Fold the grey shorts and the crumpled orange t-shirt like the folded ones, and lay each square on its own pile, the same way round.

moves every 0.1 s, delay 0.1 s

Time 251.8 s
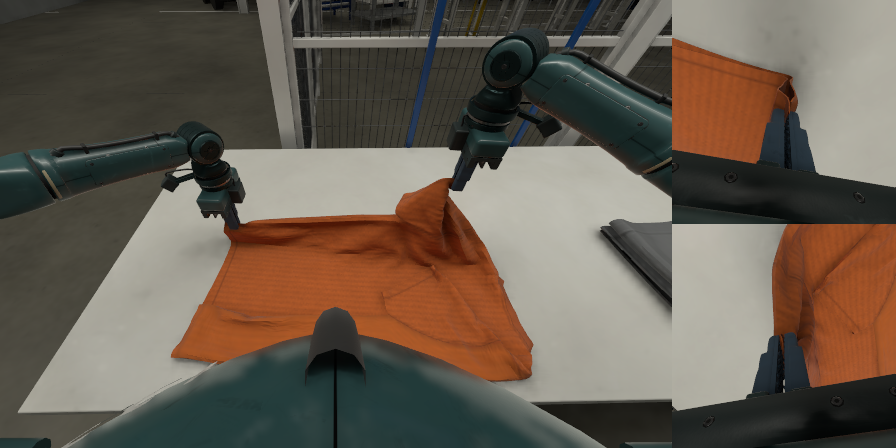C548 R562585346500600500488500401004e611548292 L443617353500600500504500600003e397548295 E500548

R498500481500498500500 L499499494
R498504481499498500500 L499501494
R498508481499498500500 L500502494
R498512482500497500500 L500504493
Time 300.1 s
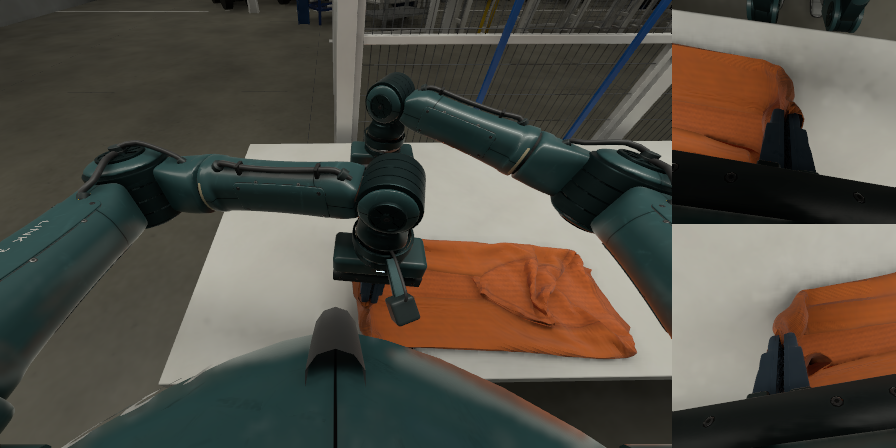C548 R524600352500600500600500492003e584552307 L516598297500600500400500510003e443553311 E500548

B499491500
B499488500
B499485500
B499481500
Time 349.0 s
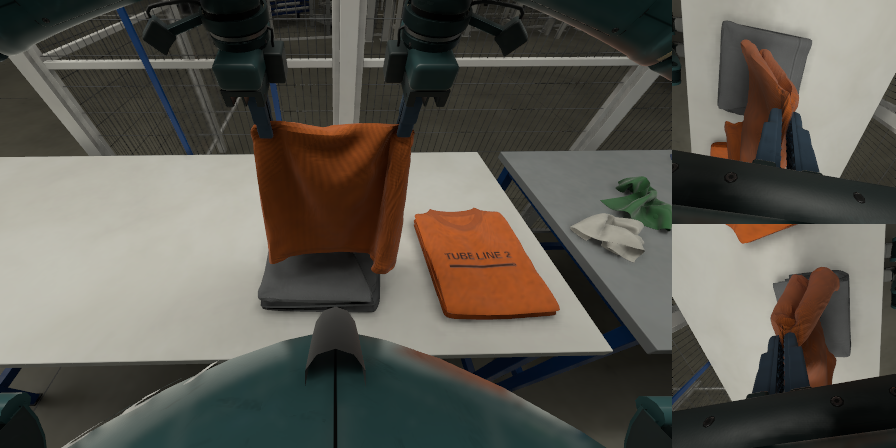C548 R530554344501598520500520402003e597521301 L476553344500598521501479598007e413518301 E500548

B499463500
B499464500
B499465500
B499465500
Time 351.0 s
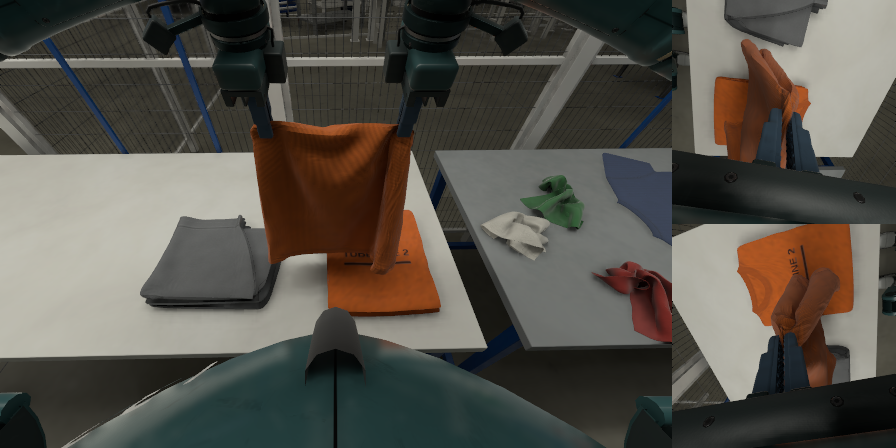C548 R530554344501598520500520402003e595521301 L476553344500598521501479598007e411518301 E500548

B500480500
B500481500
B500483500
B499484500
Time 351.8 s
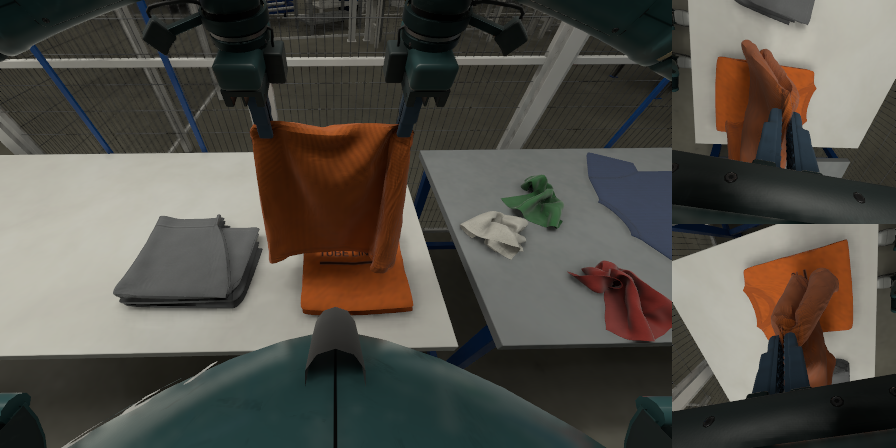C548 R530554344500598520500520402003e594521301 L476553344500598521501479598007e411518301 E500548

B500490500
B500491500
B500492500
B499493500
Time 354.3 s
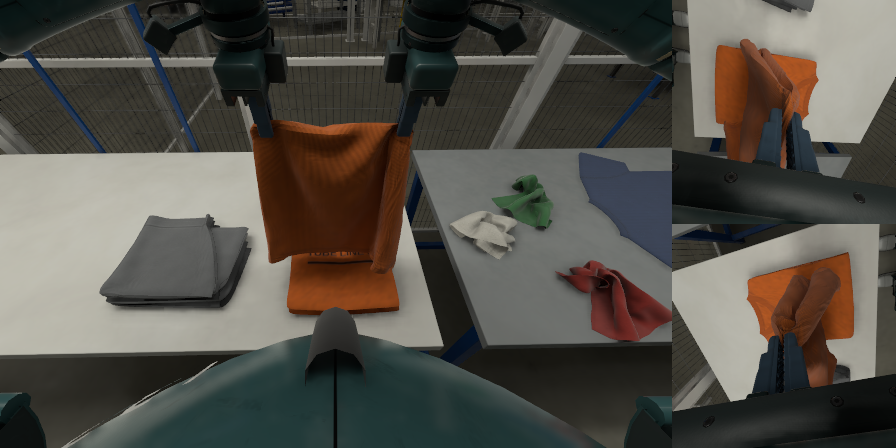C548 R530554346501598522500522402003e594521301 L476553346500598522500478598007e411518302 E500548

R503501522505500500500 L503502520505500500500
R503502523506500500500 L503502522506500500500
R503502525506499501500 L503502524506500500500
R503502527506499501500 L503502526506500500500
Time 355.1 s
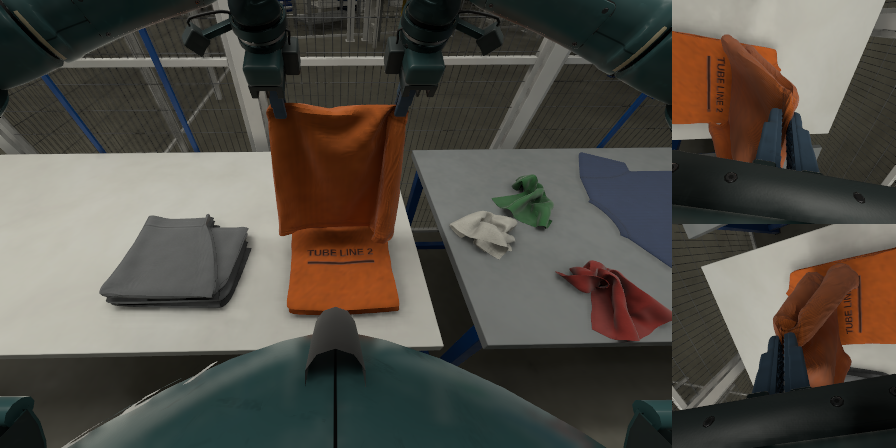C548 R533557368500593538501538407003e591524303 L479555367499592538499462592007e419520305 E500548

R501504533508499501500 L501504533508500500500
R501505533508500501500 L500505532507500500500
R500505532507500500500 L501505531507500500500
R500506530506500500500 L500506530507500500500
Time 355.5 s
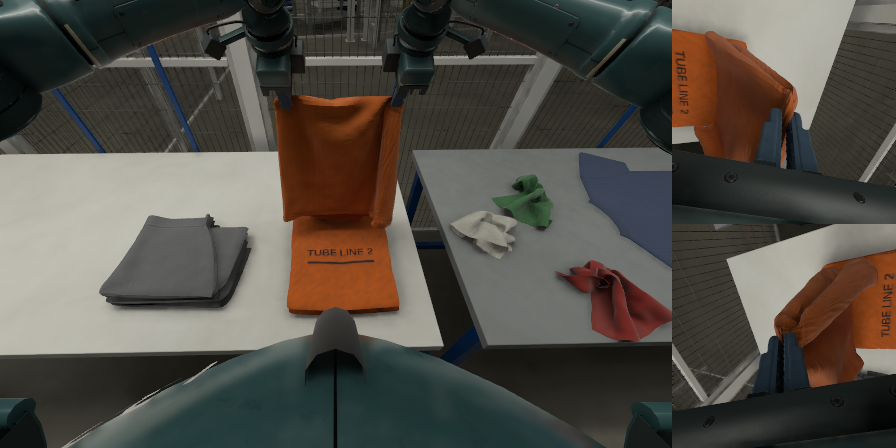C548 R534558381499589546501546411003e587526305 L479557380499588547499453588007e424522307 E500548

R500507528506500500500 L500507528506500500500
R500507526506500500500 L500507526505500500500
R499506524505500500500 L500507524505500500500
R499506522505500500500 L499506522505500500500
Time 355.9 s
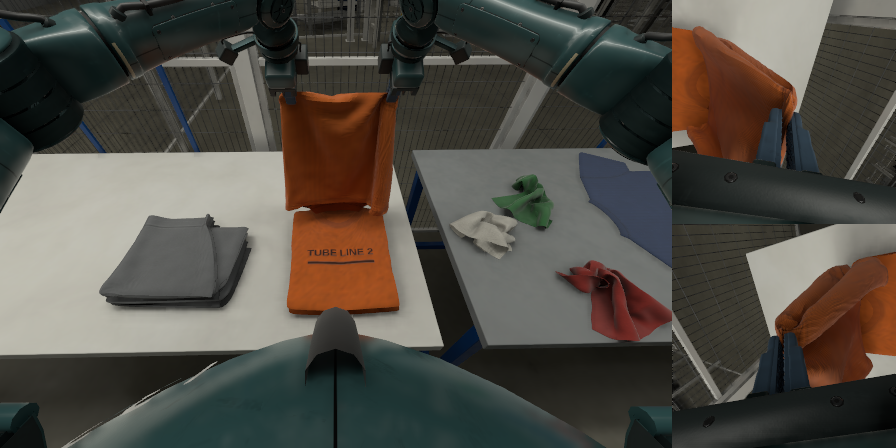C548 R534561394499584554502554416003e582529308 L480560393499584554498446584007e430525309 E500548

R499507521504500500500 L499506521505500500500
R499506519504500500500 L499506519504500500500
R499505516504500501500 L499505517504500500500
R499503509 L499502510
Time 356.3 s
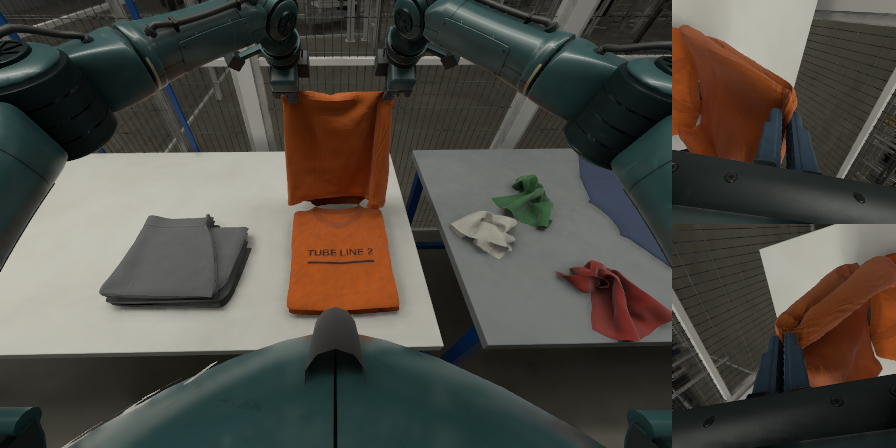C548 R534564404499581559502559419003e575531310 L479563403499580559498441580007e435528311 E500548

R499501503
R500499500
hold
L500500500
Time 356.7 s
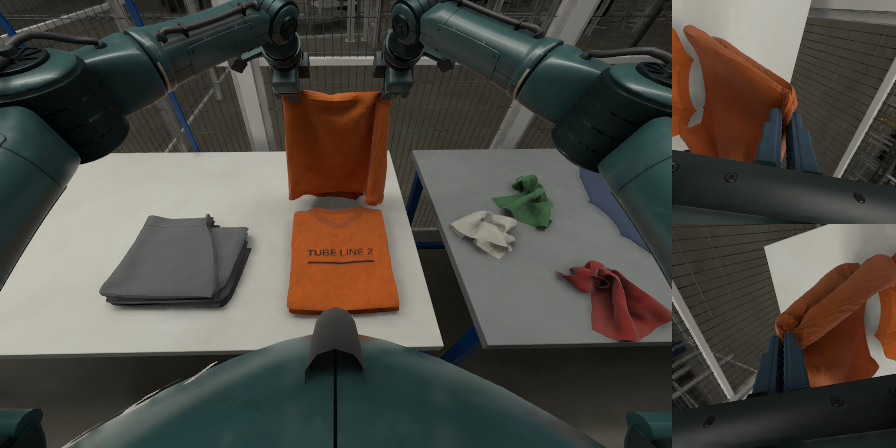C548 R533566407498579561502561421003e573532310 L479564406499579561498439579007e437529311 E500548

hold
hold
R500499500
hold
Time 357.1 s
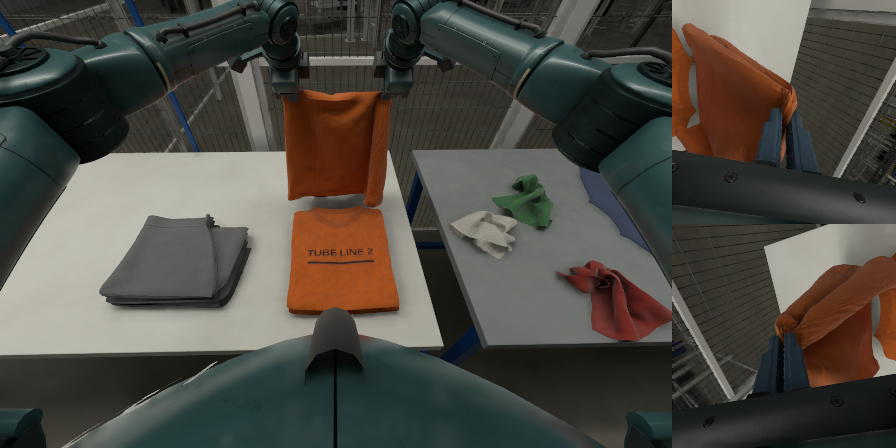C548 R534566407498579561501561421003e574532310 L479564406499579561498439579007e437529311 E500548

R500499500
hold
hold
hold
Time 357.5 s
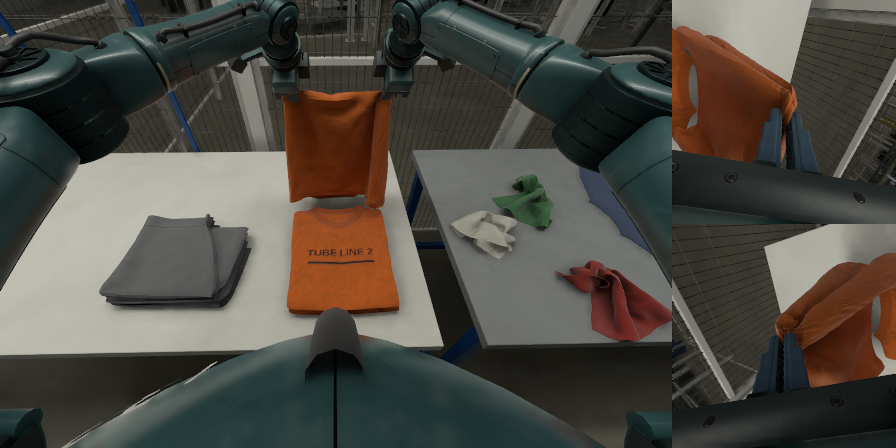C548 R534565407498579561501561421003e573532310 L479564406499579561498439579007e437529311 E500548

hold
hold
hold
hold
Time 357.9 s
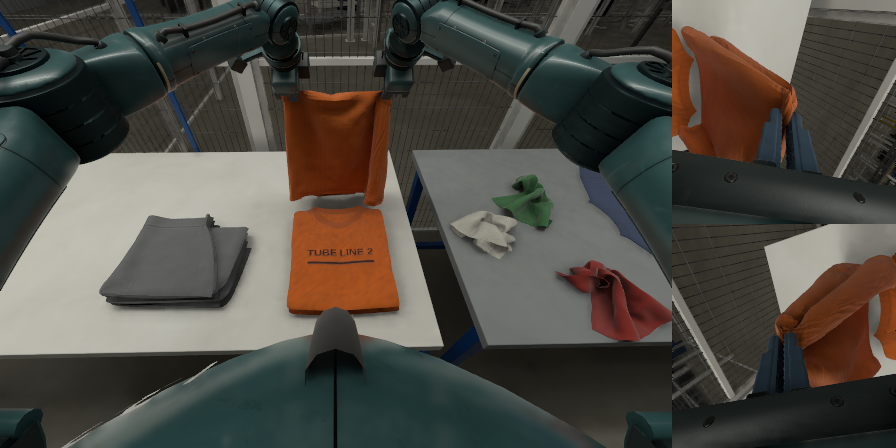C548 R534565407498579561501561421003e573532310 L479564406499579561498439579007e437529311 E500548

hold
hold
hold
hold
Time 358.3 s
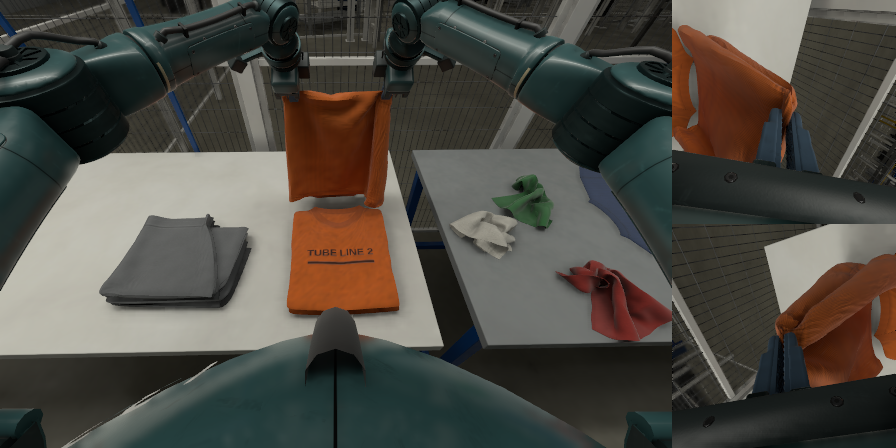C548 R534565407498579561501561421003e573532310 L479564406499579561498439579007e437529311 E500548

hold
hold
hold
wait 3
R500503506502500500500 L500503506502500500500
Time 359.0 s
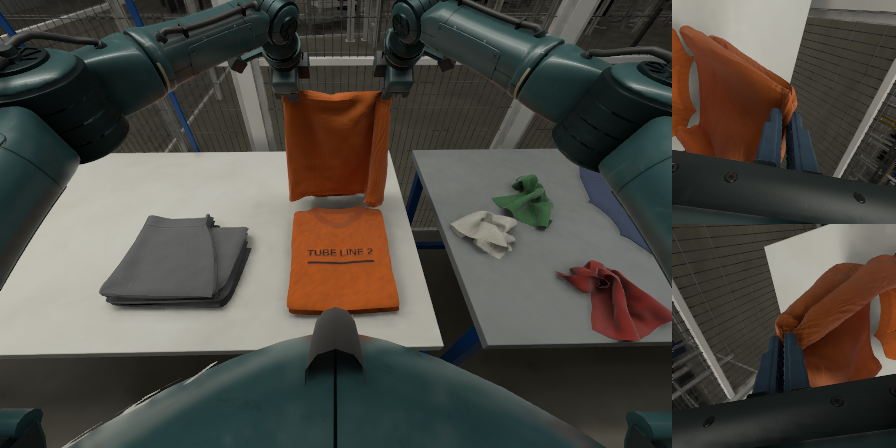C548 R534565407498579561501561421003e573532310 L479564406499579561498439579007e437529311 E500548

R500506512503500500500 L500506512503500501500
R500508514503500500500 L500508514503500501500
R499508512504500500500 L500507512504500500500
R499508510504500500500 L499508510504500500500
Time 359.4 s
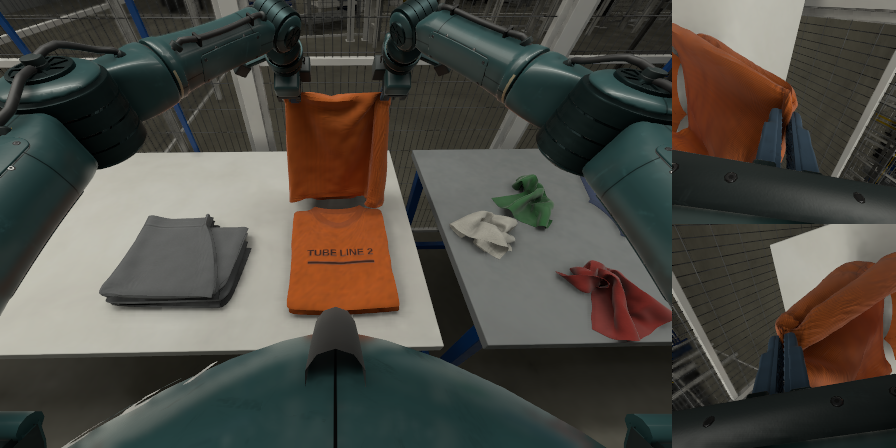C548 R534568412498577564501564423003e570534310 L479567411498577564498436577007e440531312 E500548

R499508508504500500500 L500509508504500500500
R500510507504500500500 L501510507504500500500e501504500
R500512504504500500500 L500511505504500500500e498502500
R501512501503500500500e505504499 L500512501503500500500e494505500
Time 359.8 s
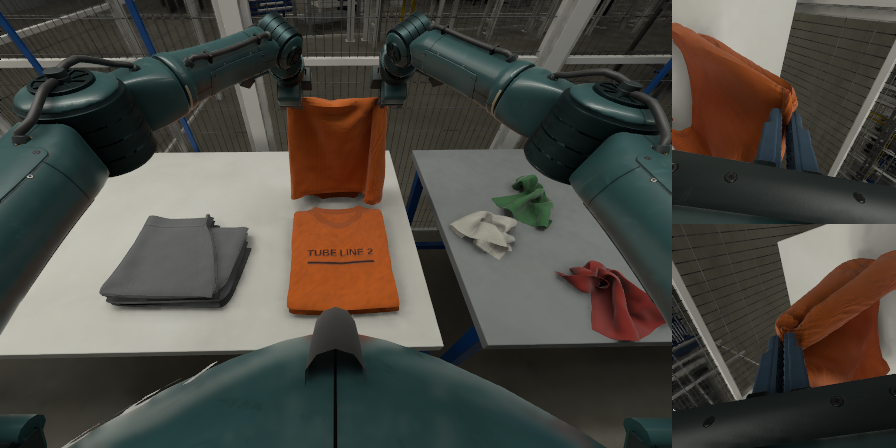C548 R533573415498573569502569427003e568537311 L479571414498573569498431573007e442534312 E500548

R500513498502500500500 L499513497503500500500
R500514495502500500500 L500515494
R500516493502500500500 L500516493502501500500
R501515491502500500500 L501515491
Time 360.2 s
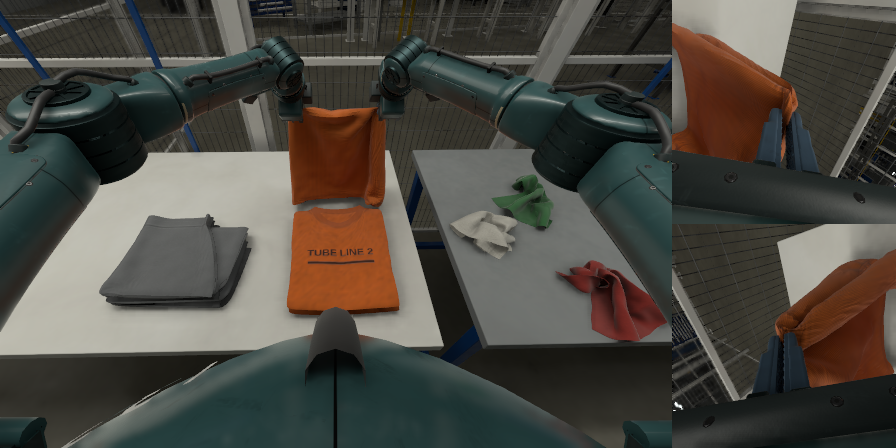C548 R534579414499570571502571430003e572539311 L479577413499570571498429570007e438536312 E500548

R500513490 L500514490502500500500
R500512487501500500500 L500512487
R501512485 L500511485
R501511483501500501500 L501511483501500500500
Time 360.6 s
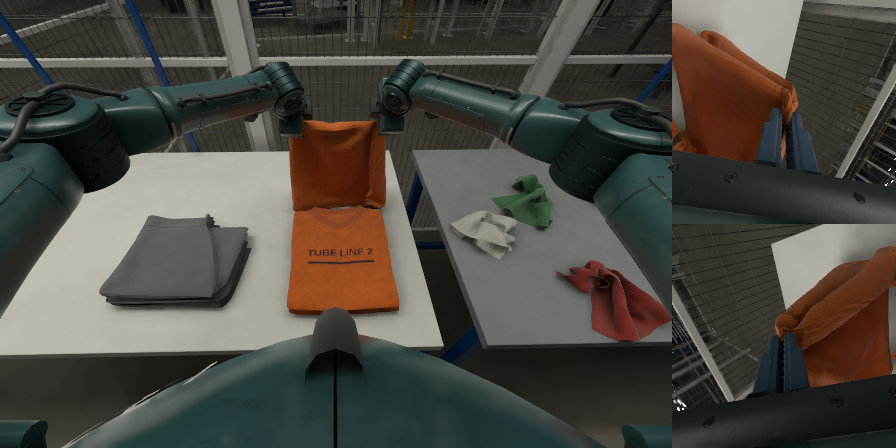C548 R534584410499569572502572431003e578542309 L479583409499569573499427569007e432539311 E500548

R500511482 L501511481
R500511480501500500500 L500511480501500500500e486500497
R500511480 L500511480
R501511480501500500500 L500511480501500500500
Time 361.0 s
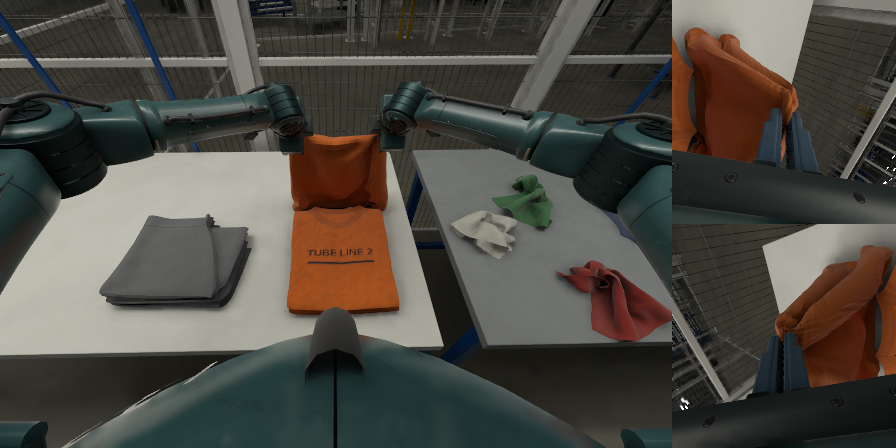C548 R534590401498568574501574432003e586544307 L479588400499568574499426568007e426540310 E500548

R501511481501500500500e514502494 L500512481501500500500
R500512482501500500500 L501512482501500500500
R500512483 L501511482
R500511483 L500511483501500500500
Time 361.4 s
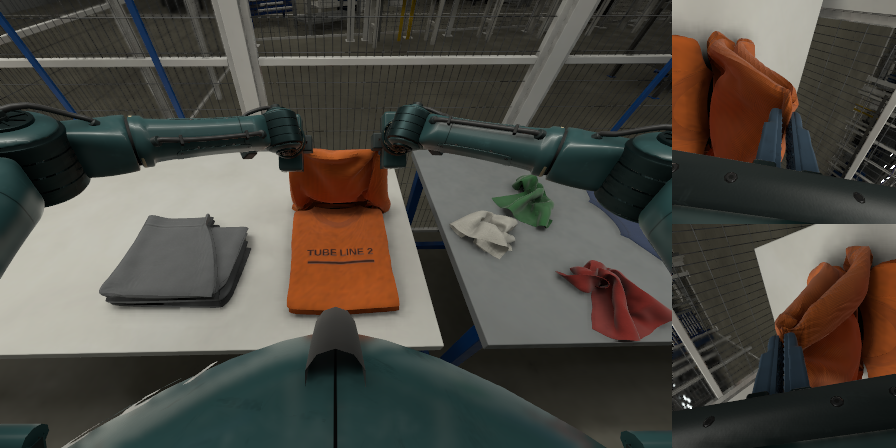C548 R534595392498567575501575433003e591546304 L479593391499567575499425567007e420541308 E500548

R501511483501500500500 L500511483
R500511483 L501511483
R501511484 L500510484
R501510485 L500510485e496503498
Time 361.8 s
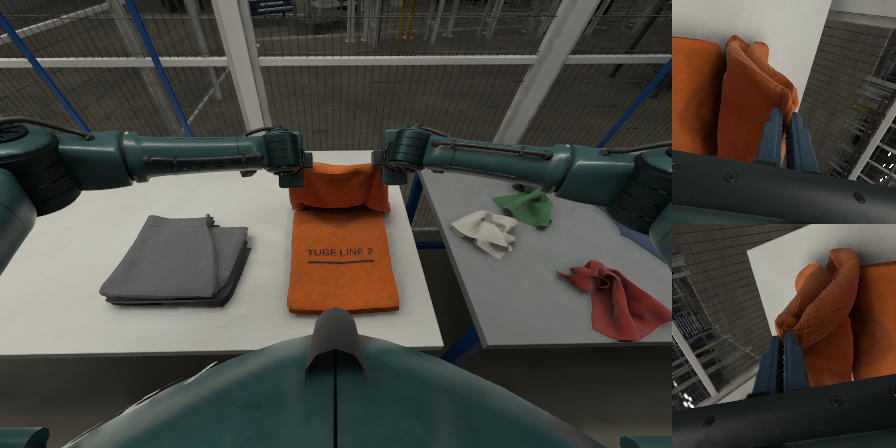C548 R534599386498566575501575434003e595549302 L480597385499566575499425566007e417544307 E500548

R500510486501500500500 L500510486501500500500e496502498
R500510486 L500509486
R500509487 L500509486
R501507488 L501508487
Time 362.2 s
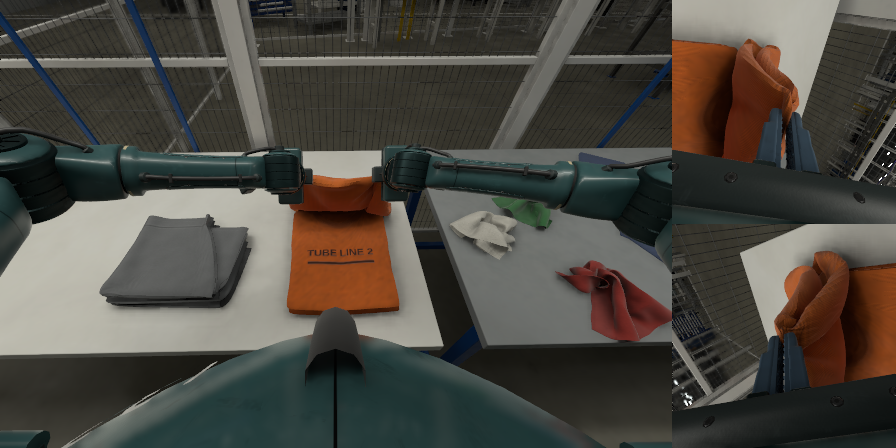C548 R534604379498565576501576435003e598552300 L479603378498565576499424565007e415546306 E500548

R501508488 L501508488501500500500
R500508488501500500500 L500508489
R500507489 L500507489
R500507489 L500506489
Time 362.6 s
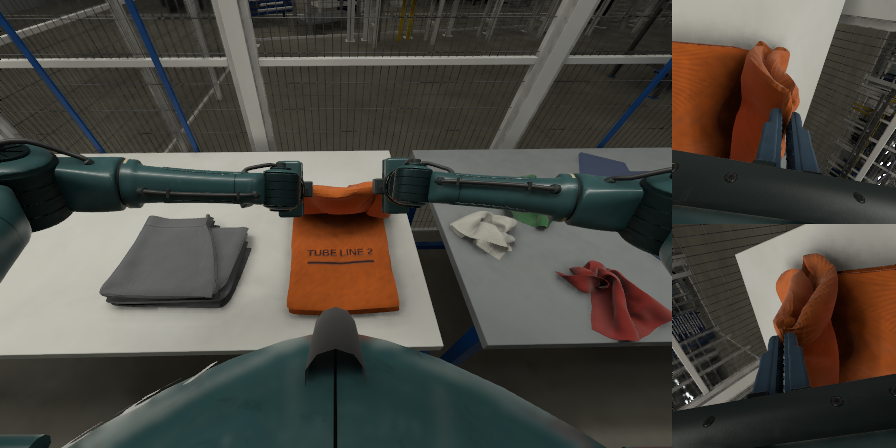C548 R534607374498565576501576435003e600554298 L480606373499565576499424565007e414548305 E500548

R500507490 L500506489
R500506490e501501499 L500507490
R501506491 L501506491501500500500
R500503494 L500503495
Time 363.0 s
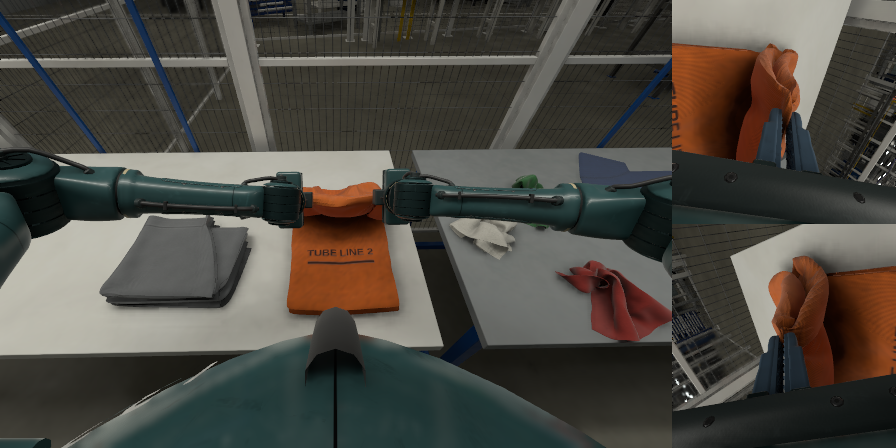C548 R534610369498565576501576435003e601555297 L480609368498565576499424565007e413550304 E500548

L500501498
R500500500
hold
R500500500501500500500
hold
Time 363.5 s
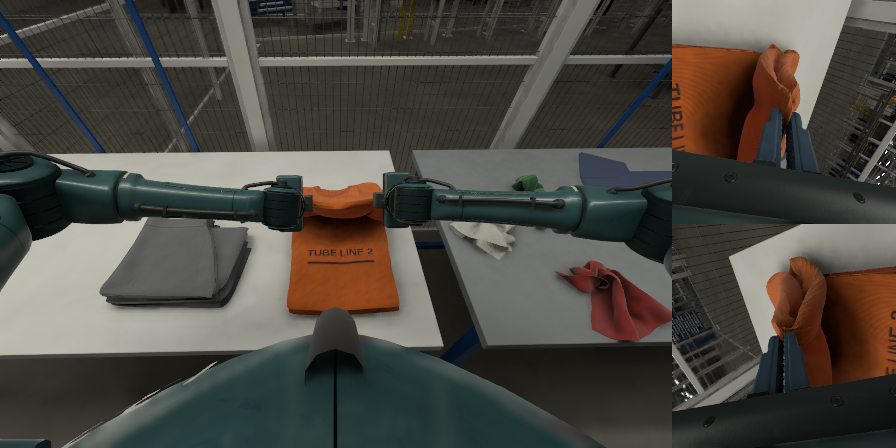C548 R534611368498565576501576435003e602556297 L480610367498564577499423564007e412551304 E500548

hold
R500500500
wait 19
R500503496 L500503495
R500505491 L500505491
R501506489501500500500 L500506489501500500500
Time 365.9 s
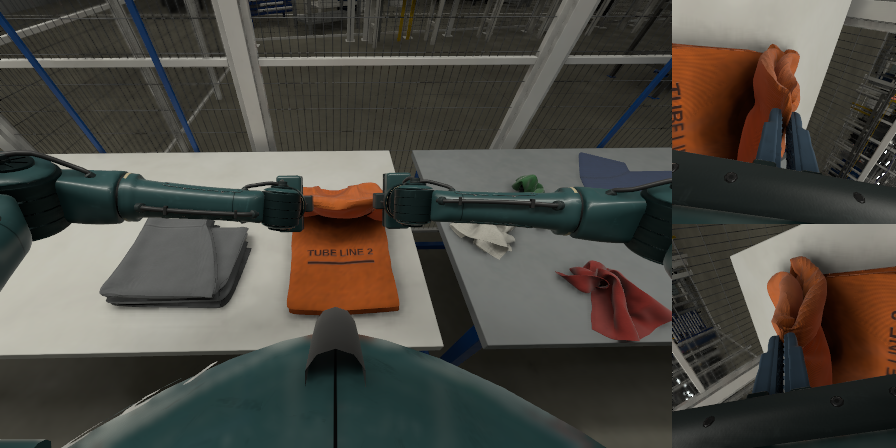C548 R534612367498564577501577436003e602556297 L480610366498564577499423564007e412551304 E500548

R501506489 L500506489
R501507489 L500507489501500500500e499503499
R500508488501501500500 L500508488501500500500e499503499
R500508487 L501508487e500505499
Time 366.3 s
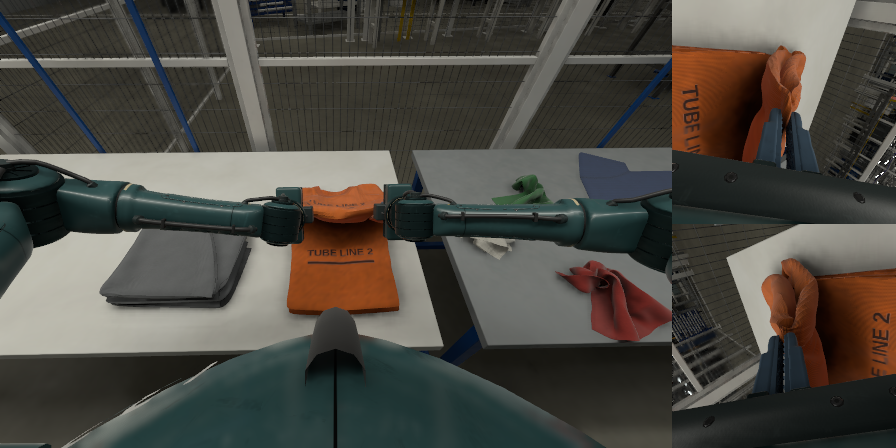C548 R534614362498564577501577436003e603558295 L480613361498563577499423563007e412553303 E500548

R500508486501500500500 L500509486501500500500
R500509485 L501508485
R500510484501500500500 L500509484501500500500
R501511484501500500500 L500510484501500500500
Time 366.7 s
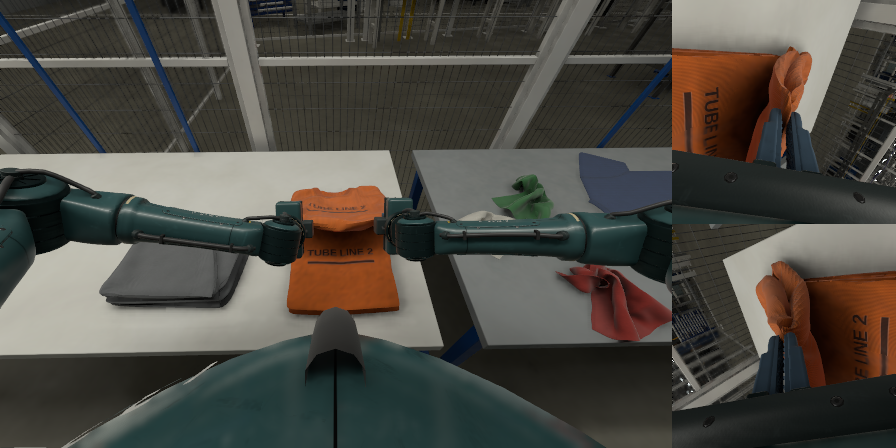C548 R534618356498563578501578437003e604561293 L480617355499562578499422562007e411556303 E500548

R501511483501500500500 L500511483502500500500
R501511483501500500500e501506496 L501511482
R500511483502500500500e501507496 L501511482
R500512482e501509495 L500511482501500500500
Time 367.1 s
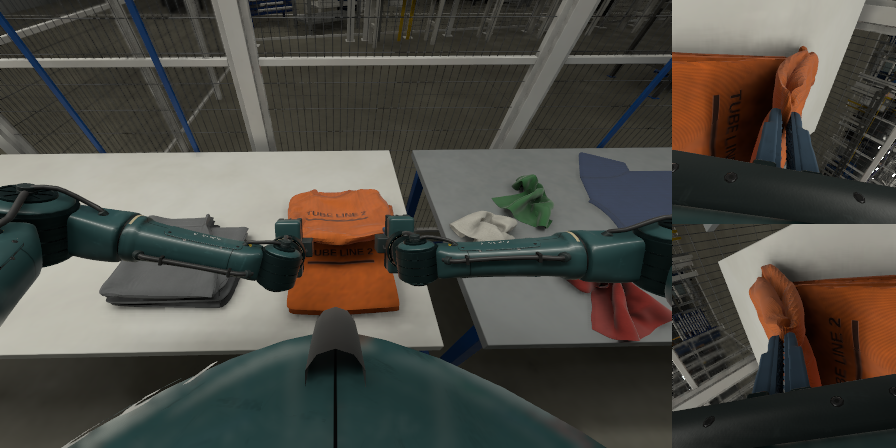C548 R535623349498561579501579439003e605565291 L480622348499561579498421561007e411560301 E500548

R500512482501500500500e501509495 L500511482
R500511483 L501511483501500500500
R501511483501500500500 L501511483
R501511483 L501511483501500500500
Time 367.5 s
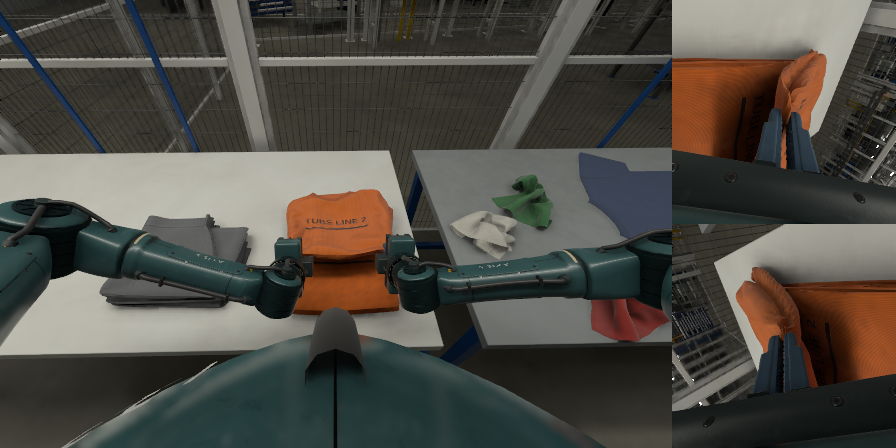C548 R534628341498560580501580440003e605569289 L480627340498560580498420560007e412565300 E500548

R500510485501500500500 L500510484e504507499
R500510486 L500510485501500500500
R500510486501500500500 L501509487
R500509487 L500509487501500500500
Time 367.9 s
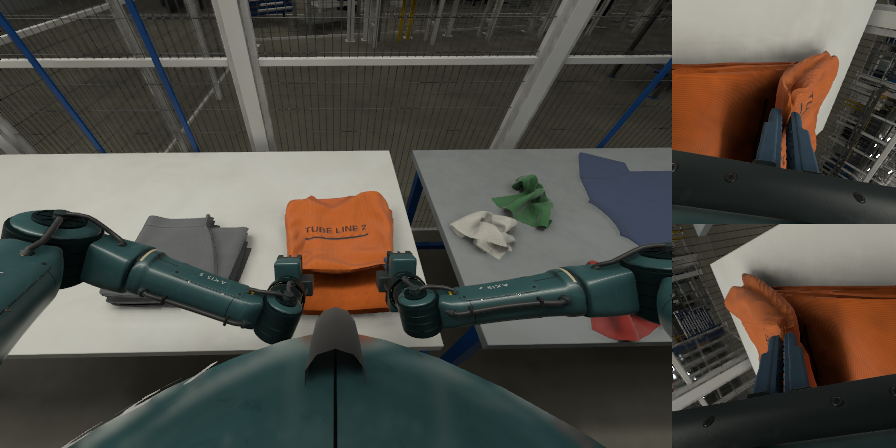C548 R535633334498559581501581441003e605573287 L480632333499559581498419559007e413569299 E500548

R500508488 L500507488
R500507489501500500500 L500507488501500500500
R500507489 L500507489
R500507489 L501507490
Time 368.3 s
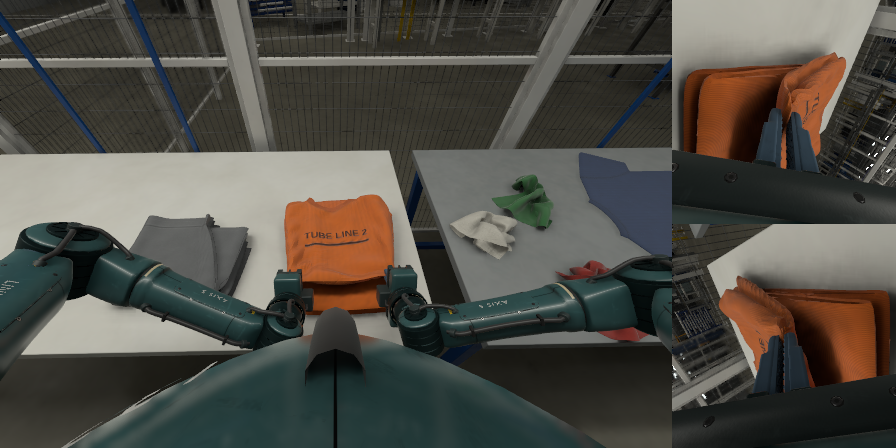C548 R535636329498558582501582442003e605576284 L480635327498558582498418558007e414573297 E500548

R500506491e499503499 L501506491
R501504494e499501500 L500504494
hold
hold
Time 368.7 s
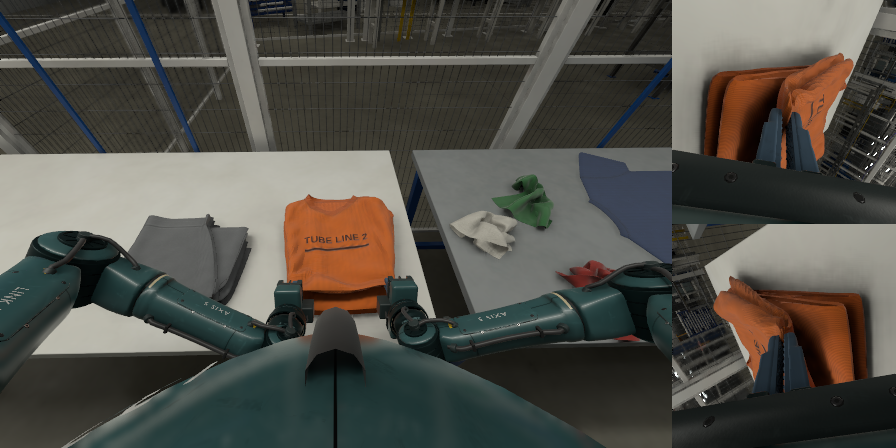C548 R535639325498558582501582442003e605578284 L480638324498558582498418558007e415576296 E500548

R500500500
hold
L500500500501500500500
hold
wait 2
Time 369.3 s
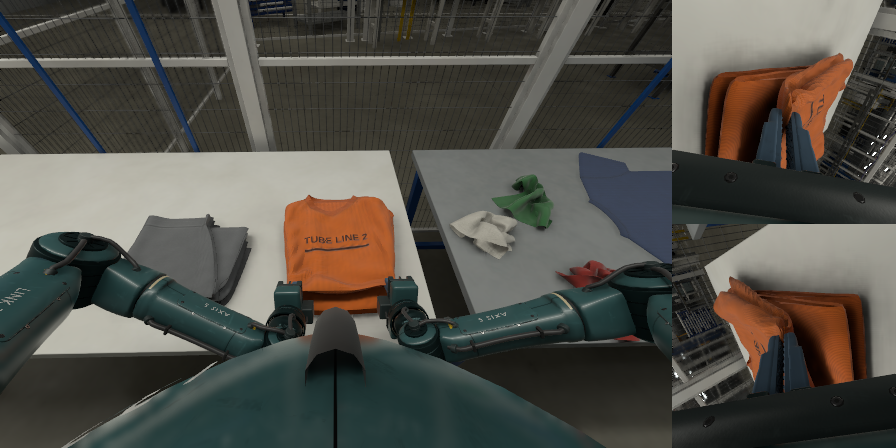C548 R535639325498558582501582442003e605578284 L480638324498557582498418557007e415576296 E500548

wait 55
R500501500504500500500
R500501501508500500500
R500501501510500500500
R500501500510500501510
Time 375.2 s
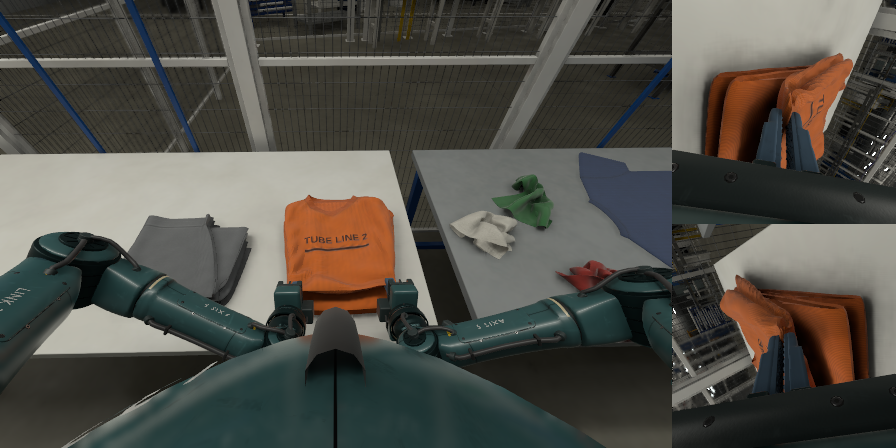C548 R535639325499551586501586449003e604580283 L480638324498557582498418557007e415576296 E500548

R500500500509500501504
R500500501507500500510
hold
R500500501501500500520
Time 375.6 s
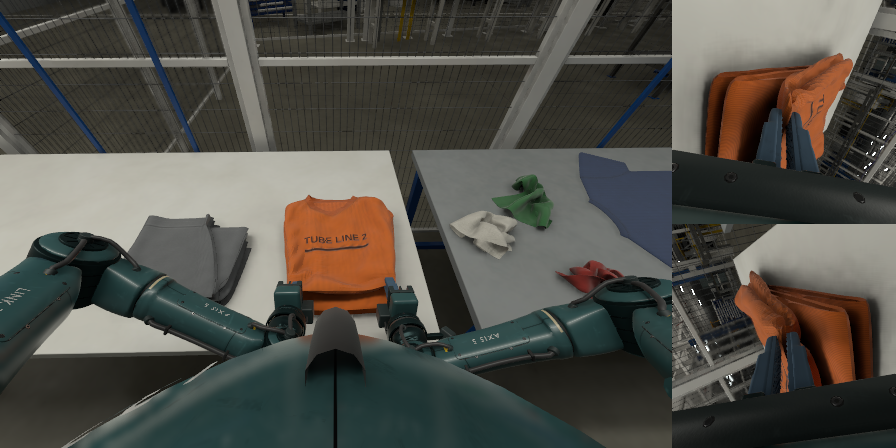C548 R535639325498541591501591459013e603583281 L480638324498557582498418557007e415576296 E500548

R499500502
R499500503501500500516
R498500503
R498500503500500500509
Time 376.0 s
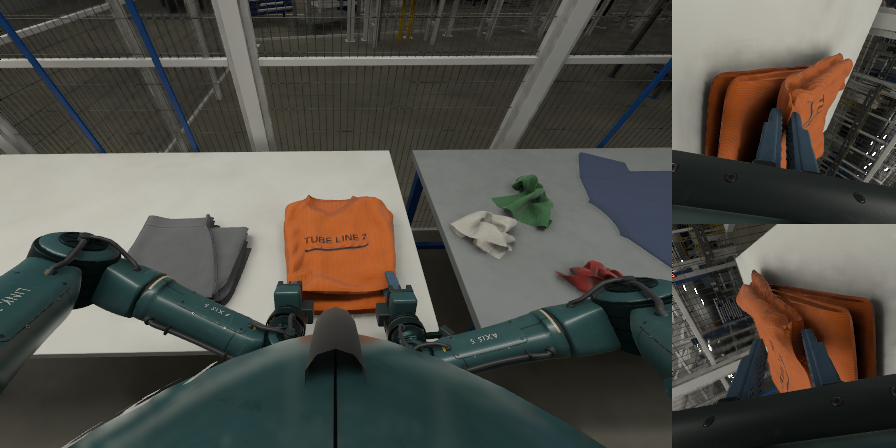C548 R534639326498540592501592460040e602583282 L480638324498557582498418557007e415576296 E500548

R498500504500500500500
R498500504501500500500
R497501505
R496501506501500500500
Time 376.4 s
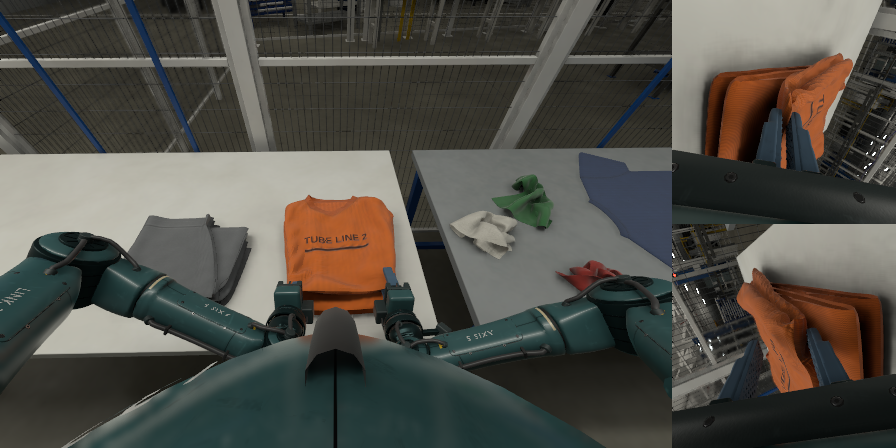C548 R534640328498539592501592461046e601584282 L480638324498557582498418557007e415576296 E500548

R495500507e494499506
R495501507
R495501507
R495501506501500500500
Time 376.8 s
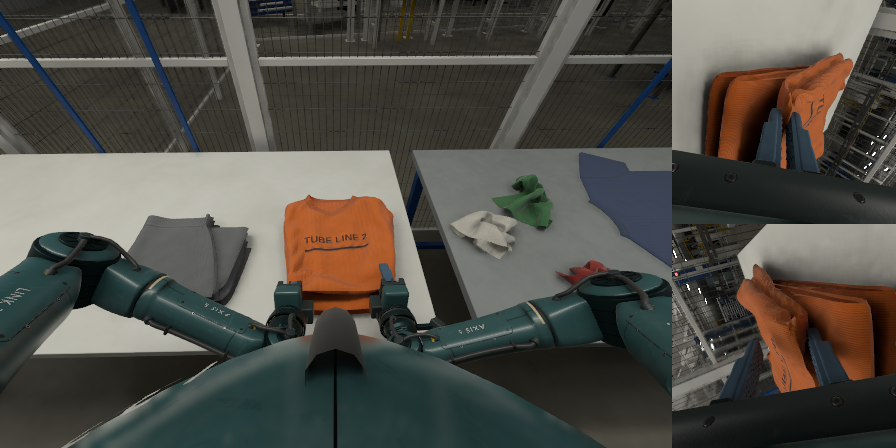C548 R532640331498538592501592462046e599584284 L480638324498557582498418557007e415576296 E500548

hold
hold
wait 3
R500500501499500500494
R500500501499500500486
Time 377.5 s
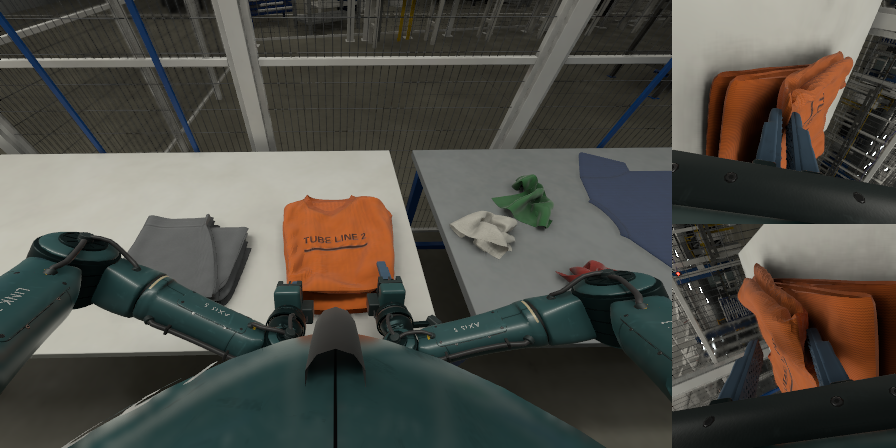C548 R531640332498537593501593463046e598584285 L480638324498557582498418557007e415576296 E500548

hold
R500500501499500500489
R500499502
R500499501499500500490
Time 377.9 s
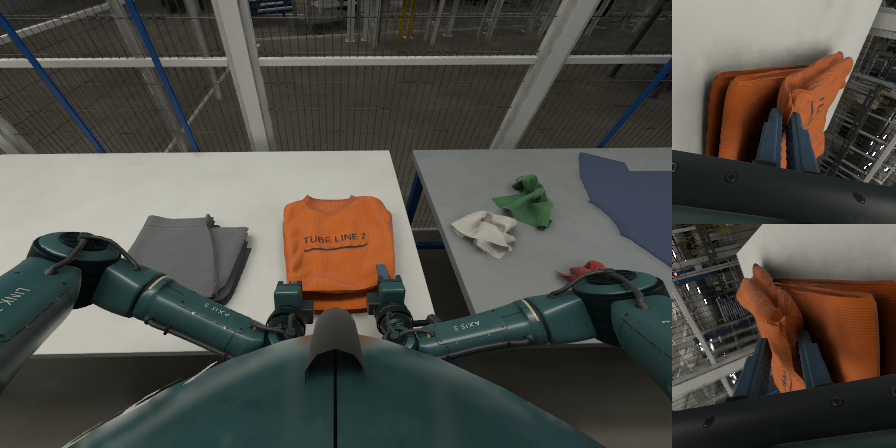C548 R530640332498538592501592462028e598584285 L480638324498557582498418557007e415576296 E500548

R500500501499500500490
R500500501500500500492
R500500501500500500500
R500500501
